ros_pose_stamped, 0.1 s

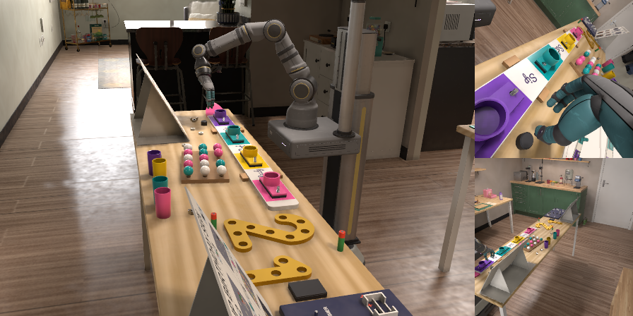R 447 -50 91, 0 0 -100, 1 100 0, 32, tips 13 17 104, 18 61 105, 3 62 105. Base. Camera 850 1777 589, -26 -89 -36, -96 27 2
pose: {position: {x: 0.4467, y: -0.0500, z: 0.0908}, orientation: {x: -0.006, y: -1.000, z: 0.000, w: 0.001}}
gripper: {position: 0.0316}
thumb: {thumb_x: 0.0129, thumb_y: 0.0173, thumb_z: 0.1041}
index: {index_x: 0.0180, index_y: 0.0608, index_z: 0.1052}
middle: {middle_x: 0.0032, middle_y: 0.0622, middle_z: 0.1052}
base: {forward: 0.0000, left: 0.0000, turn_left: 0.000}

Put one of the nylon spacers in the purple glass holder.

pose: {position: {x: 0.5002, y: -0.0194, z: 0.0831}, orientation: {x: -0.009, y: -1.000, z: 0.001, w: -0.002}}
gripper: {position: 0.0269}
thumb: {thumb_x: 0.0129, thumb_y: 0.0187, thumb_z: 0.1043}
index: {index_x: 0.0179, index_y: 0.0582, index_z: 0.1050}
middle: {middle_x: 0.0033, middle_y: 0.0596, middle_z: 0.1051}
base: {forward: -0.0001, left: 0.0002, turn_left: 0.000}
